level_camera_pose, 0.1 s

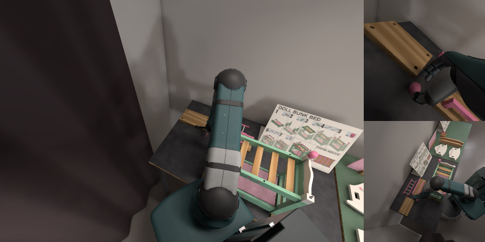R 170 838 611, -12 99 4, 34 0 94, 42, tips 15 19 124, 21 75 125, 4 75 126. Base. Camera 895, 0 77 64, 100 0 0
R542710403488599504534500594042t500500500i500500500m500500500 B500500500

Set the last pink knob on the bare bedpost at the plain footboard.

R543713403488599504534500594042
